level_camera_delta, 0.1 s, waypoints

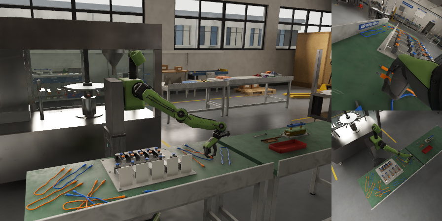R 309 737 1653, 7 99 -15, -91 0 -41, 0, tips 18 38 106, 19 57 108, 7 45 63, -10 42 56. Base. Camera 1629, 0 24 97, 100 -1 0

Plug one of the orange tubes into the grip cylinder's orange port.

R540421466500486486501t503524481i506474478m500500500r500500500 B500500500
